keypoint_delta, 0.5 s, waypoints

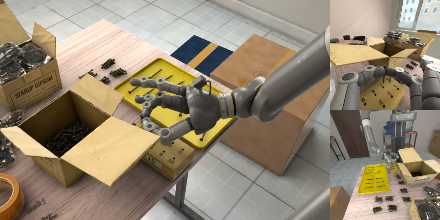R -27 624 575, -98 18 -9, -10 -2 100, 0, tips 0 -12 157, 30 95 177, 0 8 160, -30 95 177. Camera 1487, 3 72 70, 100 -4 0

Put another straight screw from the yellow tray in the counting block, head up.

R503523501500506499500506499t500503498i500500500m500497499r500500500
